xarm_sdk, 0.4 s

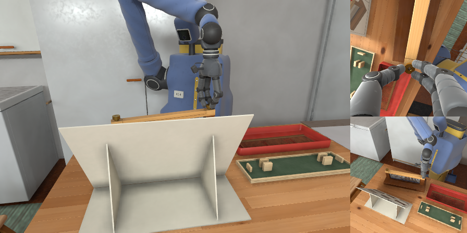R 486 213 1040, -1 1 -100, -69 -72 0, 15, tips 0 -20 176, 15 18 177, -15 17 178. Base. Camera 1318 403 1283, -87 -36 -33, -37 93 -2
arm.set_servo_cartesian([486.3, 213.4, 1040.5, -179.9, 0.5, -43.9])
arm.set_gripper_position(83)
arm.move_thumb(0.0, -19.9, 176.3)
arm.move_index(15.2, 17.6, 177.4)
arm.move_middle(-15.2, 17.2, 177.5)
base.move(0.0, 0.0, 0.0)

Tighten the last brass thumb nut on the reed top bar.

arm.set_servo_cartesian([485.7, 212.3, 1040.3, -180.0, -0.1, -90.5])
arm.set_gripper_position(3)
arm.move_thumb(0.0, -7.4, 171.4)
arm.move_index(15.2, 8.9, 174.3)
arm.move_middle(-15.2, 8.7, 174.5)
